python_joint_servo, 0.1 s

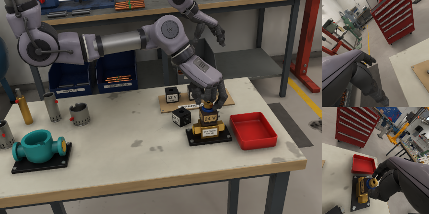R joints 1 0 89 -26 -64 51, 467 -340 121, -1 2 -100, 72 -70 -2, 35, tips 15 22 124, 23 72 125, 5 72 125, -11 40 66, -27 37 59. L joints 29 -15 55 159 49 -168, 623 2 134, 0 0 -100, -100 0 0, 96, tips 15 12 123, 26 -105 124, 5 -106 125, -16 -106 122, -40 -102 103. Torso joints 696. Camera 156 -1024 589, 21 82 -54, 95 -30 -8
right.servo_j([0.010, 0.007, 1.545, -0.462, -1.114, 0.888])
right.gripper.move(0.035)
right.move_thumb(0.015, 0.022, 0.124)
right.move_index(0.023, 0.072, 0.125)
right.move_middle(0.005, 0.072, 0.125)
right.move_ring(-0.011, 0.040, 0.066)
right.move_little(-0.027, 0.037, 0.059)
left.servo_j([0.509, -0.269, 0.957, 2.781, 0.847, -2.934])
left.gripper.move(0.096)
left.move_thumb(0.015, 0.012, 0.123)
left.move_index(0.026, -0.105, 0.124)
left.move_middle(0.005, -0.106, 0.125)
left.move_ring(-0.016, -0.106, 0.122)
left.move_little(-0.040, -0.102, 0.103)
torso.move(0.696)

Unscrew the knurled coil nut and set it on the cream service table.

right.servo_j([0.130, -0.066, 1.371, -0.699, -1.343, 1.378])
left.servo_j([0.509, -0.269, 0.955, 2.782, 0.846, -2.934])
